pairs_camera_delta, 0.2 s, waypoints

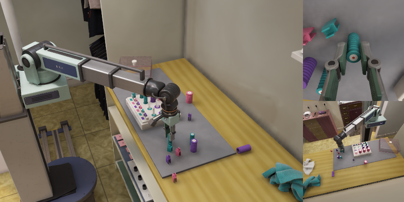R 82 157 1404, 3 82 57, -60 -44 67, 20. Base. Camera 1854, -3 -82 -57

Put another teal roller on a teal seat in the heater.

position x=-4 y=-24 z=-6 rotation rx=+0.0 ry=+0.4 rz=+0.3 grip=-8 | base forward=+0 left=+0 turn_left=+0.0
